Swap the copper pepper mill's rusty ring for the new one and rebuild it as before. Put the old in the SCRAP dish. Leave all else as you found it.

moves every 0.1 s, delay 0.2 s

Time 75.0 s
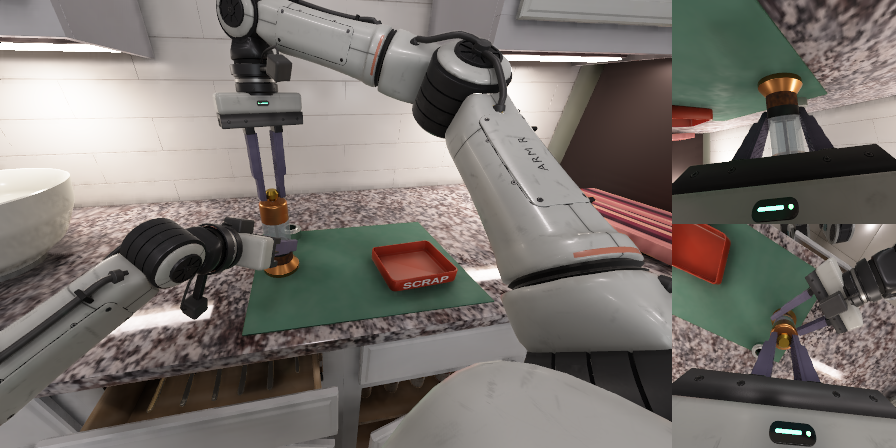C529 R470544358500600500426500433025e537500332 L471572361525550583404500529052e418558242 E454529

R500500500500441500500e499504503
R500500500500441500500
R500500500500441500500
R500500500500441500500e499504503
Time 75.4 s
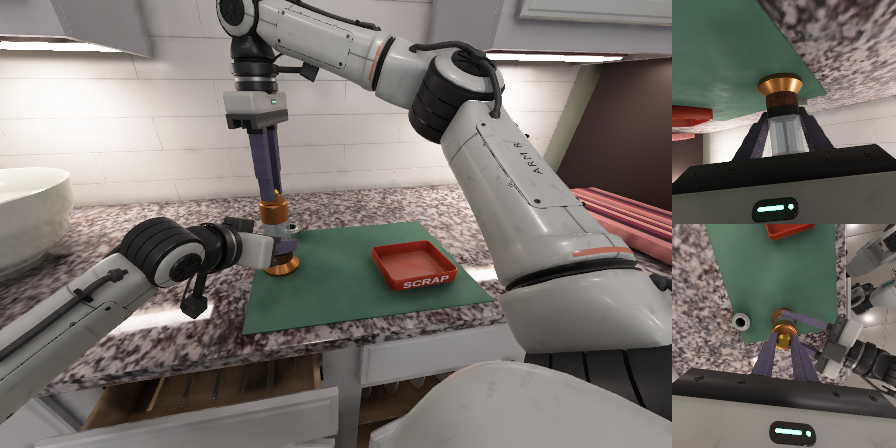C529 R470544358500600500506500400025e536502333 L471572361525550583404500529052e418558242 E454529

R500500500500440500500
R500500500500440500500e500502501
R500500500500441500500e500498498
R500500499500441500500
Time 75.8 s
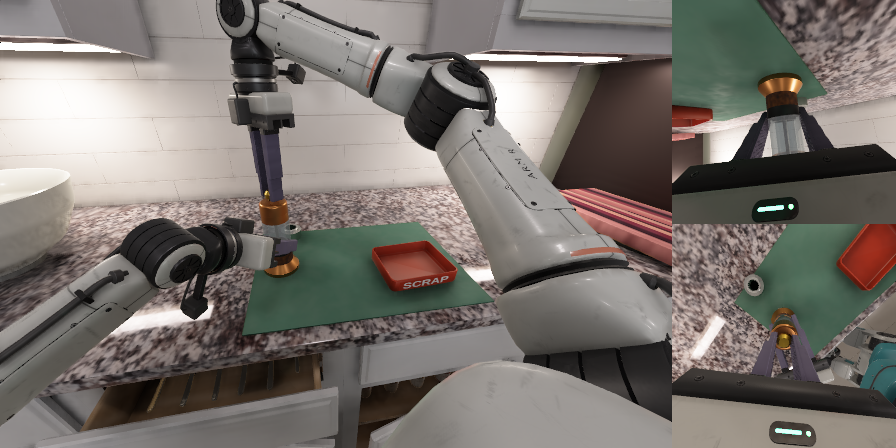C529 R470544358500600500582500442025e536504335 L471572361525550583404500529052e418558242 E454529

R500500499500440500500e500503502
R500499500500440500500e501497499
R500497500500441500500
R500495499500445500500e498499499
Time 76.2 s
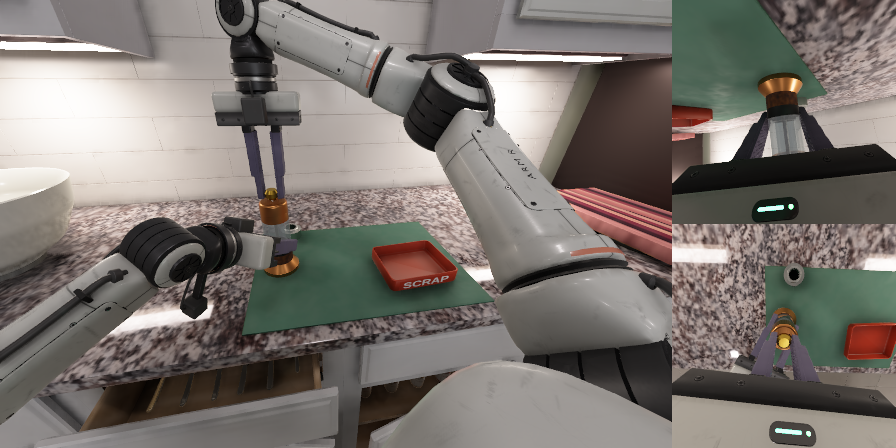C529 R470544358500600500596500528025e536504334 L471572361525550583404500529052e418558242 E454529

R500495499500465500500
hold
hold
hold
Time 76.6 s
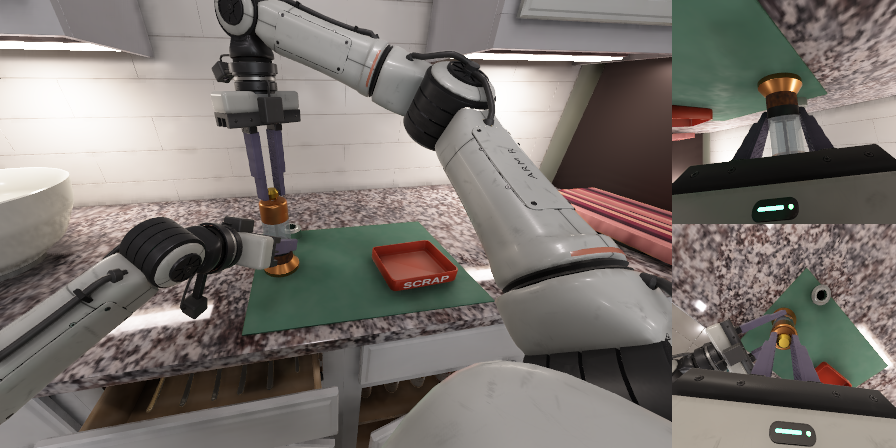C529 R470544358500600500569500572025e536504334 L471572360525550583404500529052e418558242 E454529

R501497499500500500513
R501499499500504500500
R500500499500524500500
R500500499499547500500e501496497
R500501500499557500500
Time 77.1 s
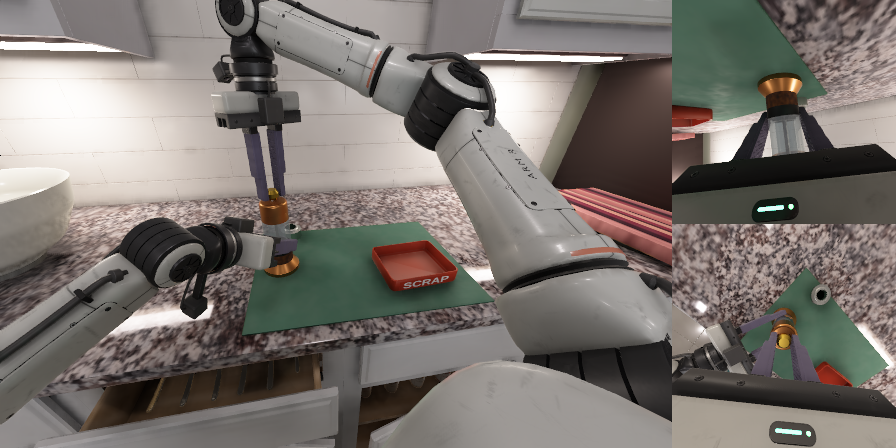C529 R470544358500600500579500561038e536504334 L471572361525550583404500530052e418558242 E454529

R500501501500559500500
R500500500500559499500e501493496
R500500500500559499500
R500500500500559500500e501493496
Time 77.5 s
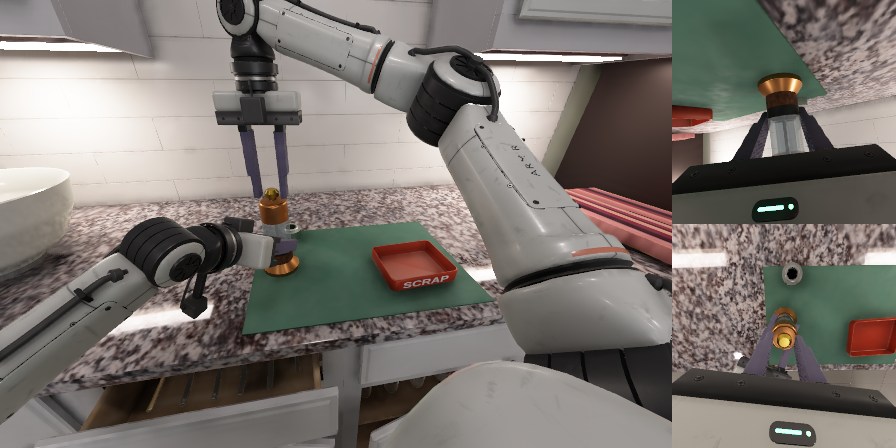C529 R470544358500600500598500479038e536502333 L471572361525550583404500529052e418558242 E454529

R500501500500559500500
R500500500500559500500e501493495
R500500500500559500500
R501500500500559500500
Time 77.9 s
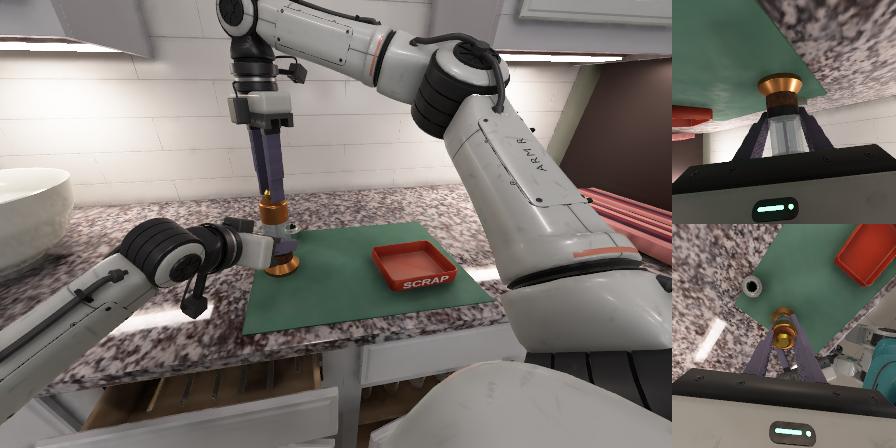C529 R470544358500600500545500411038e537499331 L471572361525550583404500529052e418558242 E454529

R500500500500559500500e500493495
R500500500500559500500
R500500500500559500500e499492494
R500500500499559500500
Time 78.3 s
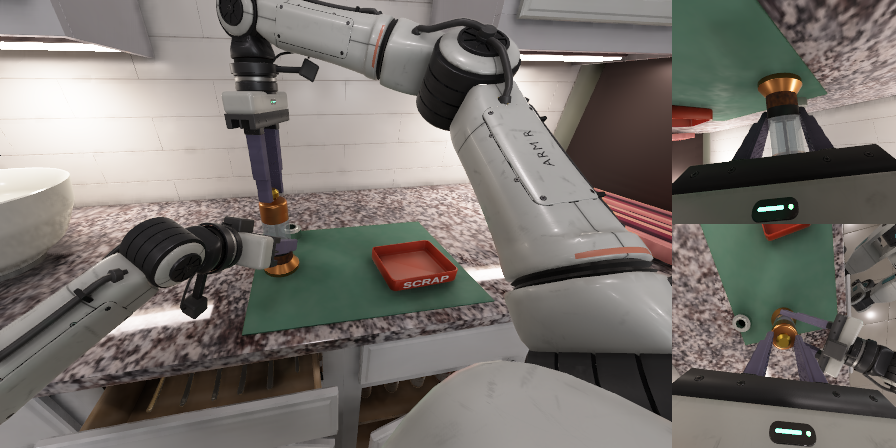C529 R470544358500600500459500409038e537496329 L471572361525550583404500529052e418558242 E454529

R500500500499559500500e498492494
R500500500500559500500e499496497
R500499500500559500500
R500500500500559500500e500501502
